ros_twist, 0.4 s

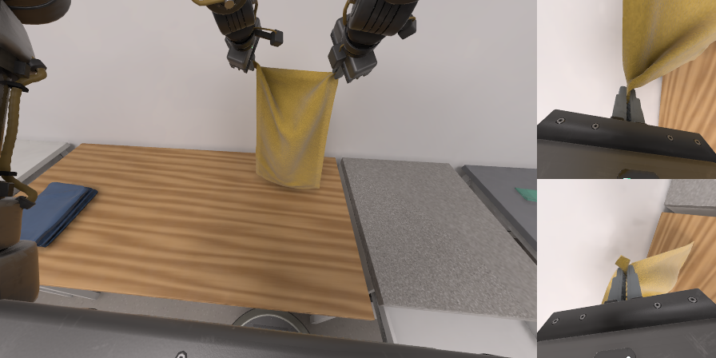R 664 -129 668, 74 -1 -67, -61 -43 -67, 4. L 747 114 655, 74 -2 -67, -63 32 -71, 3. Base. Head 5 48. Camera 129 7 828, 67 6 -74, 9 -100 0

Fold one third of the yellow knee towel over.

right_twist: {linear: {x: 0.000, y: 0.000, z: 0.000}, angular: {x: 0.00, y: 0.00, z: 0.00}}
right_gripper: {position: 0.002}
left_twist: {linear: {x: 0.000, y: 0.000, z: 0.000}, angular: {x: 0.00, y: 0.00, z: 0.00}}
left_gripper: {position: 0.000}
cmd_vel: {linear: {x: 0.000, y: 0.000}, angular: {z: 0.000}}
head: {pan: 0.00, tilt: 0.00}
